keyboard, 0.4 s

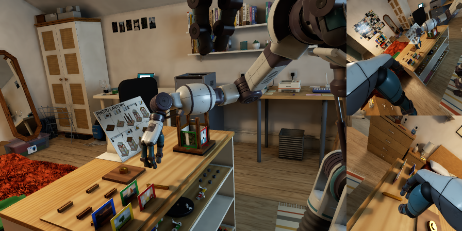R -113 462 1025, 1 100 1, -52 1 -86, 26, tips 21 35 153, 34 81 154, 9 81 155. L 95 -4 293, 0 100 -1, 59 0 -81, 119, tips 22 14 152, 30 -130 154, 6 -130 154. Base. Camera 568, -2 25 97, 100 8 0

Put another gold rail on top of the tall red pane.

R> a11 f42 s30 q7
